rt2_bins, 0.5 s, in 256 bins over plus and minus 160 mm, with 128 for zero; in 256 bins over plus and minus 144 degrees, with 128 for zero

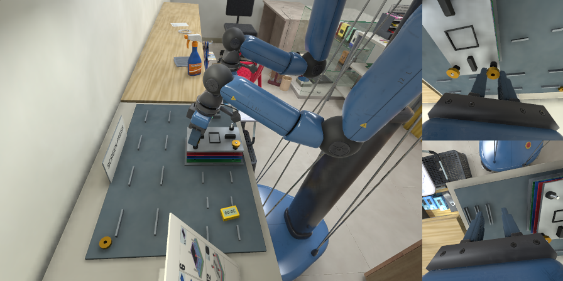R 336 -209 128, 0 0 -100, -1 100 0, 39. L 461 31 121, 24 -9 -97, 34 94 0, 27. Base. Camera 470 555 593, -9 -73 -68, -100 6 6

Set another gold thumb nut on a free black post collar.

0 128 128 128 128 128 128 148 128 128 123 128 128 128 205 128 128 128
